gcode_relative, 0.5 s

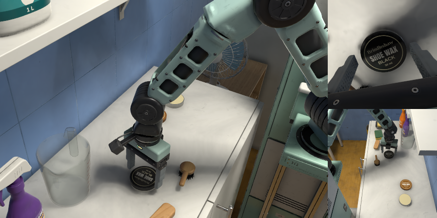R 474 -503 38, 3 -1 -100, -22 -97 0, 86. Camera 1009 -213 725, -71 -33 -61, -46 88 6

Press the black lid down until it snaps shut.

G91 G1 X0.5 Y-0.4 Z-2.7 A0.1 B0.1 C0.0 S39.6
